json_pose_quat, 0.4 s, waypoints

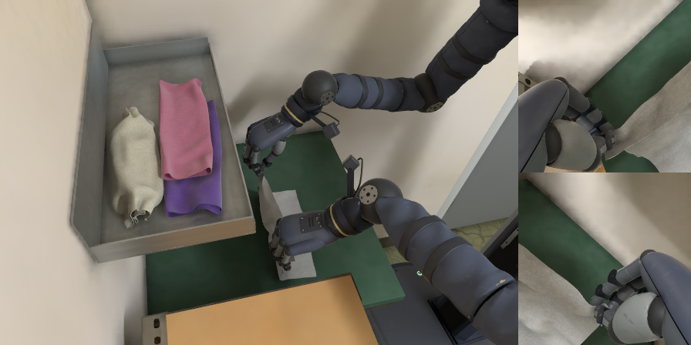R 544 -273 140, 16 2 -99, 98 8 16, 0, tips 15 47 121, 23 56 125, 3 55 124, -12 50 122, -28 52 109. L 555 -58 140, 15 -4 -99, -95 26 -16, 0, tips 16 -48 121, 16 -60 126, 5 -47 121, -13 -51 122, -28 -53 110. Camera 713 286 818, -18 -62 -76, -96 28 -1
{"right": {"position": [0.544, -0.273, 0.140], "rotation": [0.052, 0.676, 0.733, 0.060], "gripper": 0.000, "thumb": [0.015, 0.047, 0.121], "index": [0.023, 0.056, 0.125], "middle": [0.003, 0.055, 0.124], "ring": [-0.012, 0.050, 0.122], "little": [-0.028, 0.052, 0.109]}, "left": {"position": [0.555, -0.058, 0.140], "rotation": [0.047, -0.607, 0.791, -0.063], "gripper": 0.000, "thumb": [0.016, -0.048, 0.121], "index": [0.016, -0.060, 0.126], "middle": [0.005, -0.047, 0.121], "ring": [-0.013, -0.051, 0.122], "little": [-0.028, -0.053, 0.110]}}

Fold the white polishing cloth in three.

{"right": {"position": [0.545, -0.274, 0.140], "rotation": [0.053, 0.676, 0.733, 0.060], "thumb": [0.019, 0.071, 0.108], "index": [0.020, 0.037, 0.117], "middle": [0.004, 0.047, 0.121], "little": [-0.027, 0.052, 0.109]}, "left": {"position": [0.557, -0.057, 0.138], "rotation": [0.046, -0.607, 0.791, -0.062], "thumb": [0.020, -0.072, 0.107], "index": [0.020, -0.038, 0.117], "ring": [-0.013, -0.050, 0.122]}}
